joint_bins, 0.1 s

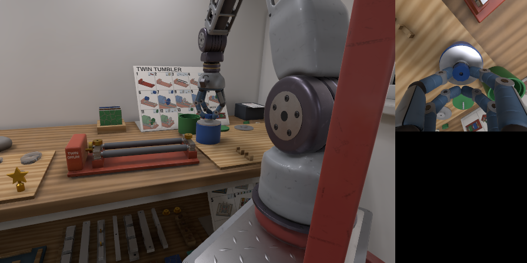R joints 32 20 116 -4 42 -47, 696 -270 109, 2 -7 -100, 95 31 0, 23, tips 18 -19 147, 18 20 146, -18 7 142, -18 -8 142. Torso joints 382. Base. Camera 205 420 290, 60 -75 -28, -78 -63 3

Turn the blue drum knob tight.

128 128 128 126 131 173 15 128 127 128 128 129 129 128 129 129 128 127 128 128 128 128 128
